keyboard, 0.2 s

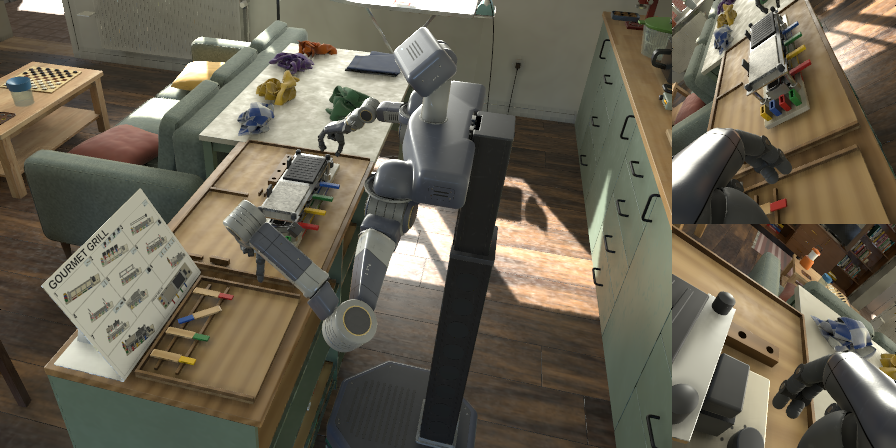R 9 1055 1962, -11 99 10, -86 -15 48, 42, tips 15 18 124, 24 75 125, 6 75 125, -10 41 66, -21 40 60. L -150 922 1130, 1 100 0, -1 0 -100, 66, tips 15 -6 125, 24 -88 126, 6 -87 125, -10 -40 66, -21 -39 59. Base. Camera 1154, 2 58 82, 100 -3 0

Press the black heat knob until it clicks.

R> d1 r4 w1 k2 j3
